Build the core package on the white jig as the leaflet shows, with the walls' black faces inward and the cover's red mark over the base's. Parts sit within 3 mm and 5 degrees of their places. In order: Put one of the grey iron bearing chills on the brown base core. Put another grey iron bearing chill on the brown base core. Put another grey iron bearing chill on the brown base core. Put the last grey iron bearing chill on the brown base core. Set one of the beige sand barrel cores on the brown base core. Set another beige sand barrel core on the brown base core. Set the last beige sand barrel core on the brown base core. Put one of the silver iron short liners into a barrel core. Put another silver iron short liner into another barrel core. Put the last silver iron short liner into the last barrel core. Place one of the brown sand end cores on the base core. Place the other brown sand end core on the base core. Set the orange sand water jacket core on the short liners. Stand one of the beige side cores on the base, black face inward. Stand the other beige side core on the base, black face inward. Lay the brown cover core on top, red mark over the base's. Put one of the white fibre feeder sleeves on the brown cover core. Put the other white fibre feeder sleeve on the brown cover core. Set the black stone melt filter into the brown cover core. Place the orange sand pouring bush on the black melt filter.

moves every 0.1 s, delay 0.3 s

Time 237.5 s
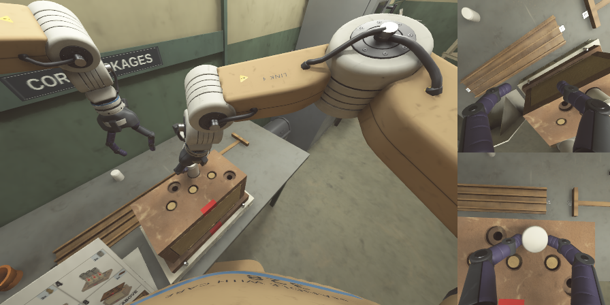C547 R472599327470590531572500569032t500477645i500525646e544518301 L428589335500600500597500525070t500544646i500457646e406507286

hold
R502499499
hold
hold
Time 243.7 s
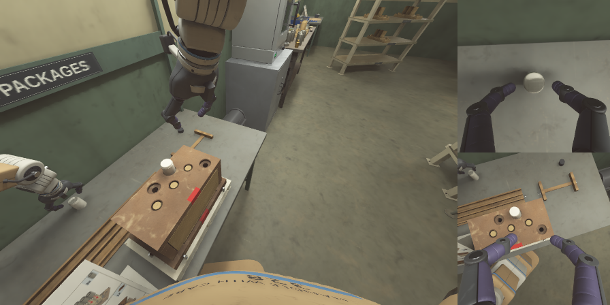C547 R481554326470590532572500569050t500467646i500533647e556488287 L334653325462591518544500590056t500536646i500464647e377554271

R554539495 Lt500495500i500505500
R553538495 L501498498t500495500i500505500
R550536495 Lt500495500i500505500
R543531496e535519500 Lt500498500i500501500
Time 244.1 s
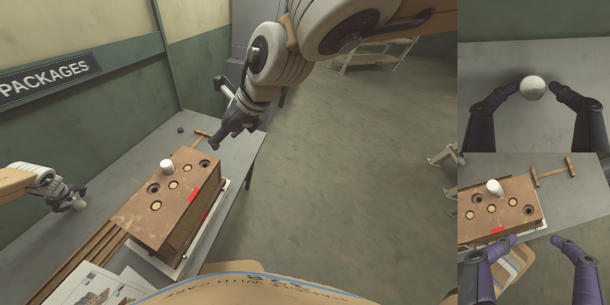C547 R503570324470590532572500569050t500467646i500533647e577495295 L332660325462591518544500590045t500531646i500469647e381562273

R533524496 Lt500490497i500516495
R519513497 Lt500479492i500532487
L501496498t500471487i500543478
L501490498500501500500i500541479
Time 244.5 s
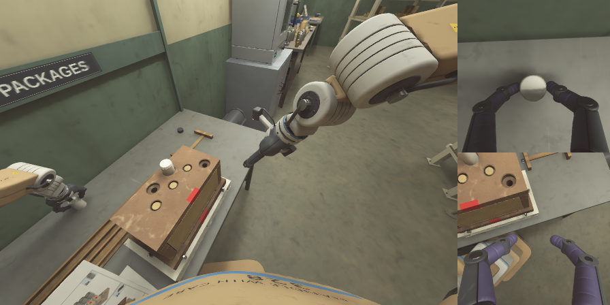C547 R523585323470590532572500569050t500467646i500533647e595504296 L332660325462591519544500590038t500526646i500472647e381562273

L502481499500502500500t500471487i500541479
L505471499500505500500
L510462498500508500500
L518453498500512500500e476466477
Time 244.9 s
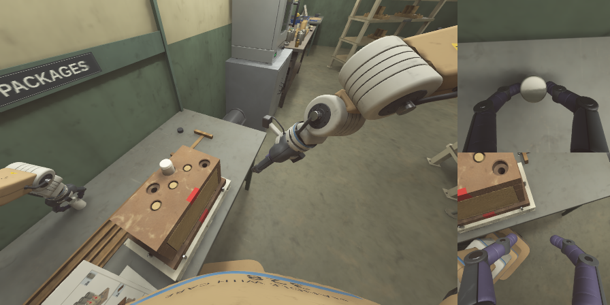C547 R527589322470590531572500569050t500467646i500533647e599506296 L332659325462591519544500590033t500524645i500475646e380561273

L528449500500515499500e479468474
L538451502500516499500
L546456502499516500500
L552462503499516500500
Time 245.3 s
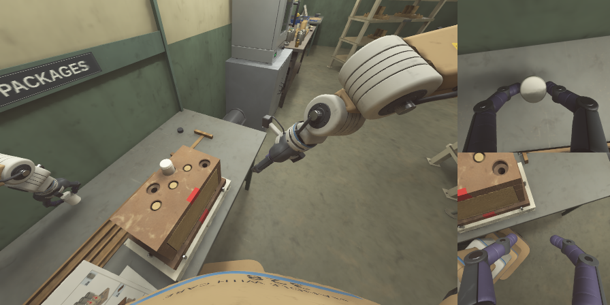C547 R527589322470590531572500569050t500467646i500533647e599506296 L336645325464590523554500584032t500524645i500475646e371548265

L554466503499516500500
L556469503499516499500
L556471503499516499500
L556471503500516499500
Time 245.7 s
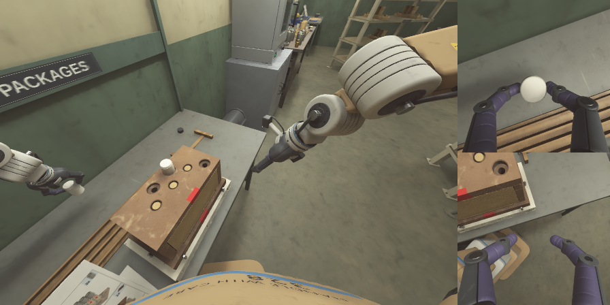C547 R527589322470590531572500569050t500467646i500533647e599506296 L354627327470590531572500570032t500524645i500475646e365538257

L556470503500516500500e511480517
L558470503499516500500
L557470503499516500500
L557471503499516499500
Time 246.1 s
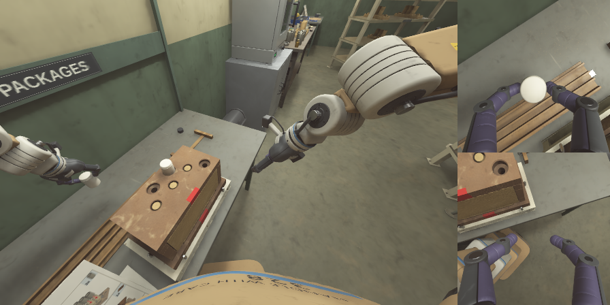C547 R527589322470590531572500569050t500467646i500533647e598506296 L373616328477590536584500554032t500524645i500475646e366533259

L557470503499516499500e521479523
L556471503499515500500e523474522
L558470503499516500500e528469521
R502499499 L557470502499516500500e530469518
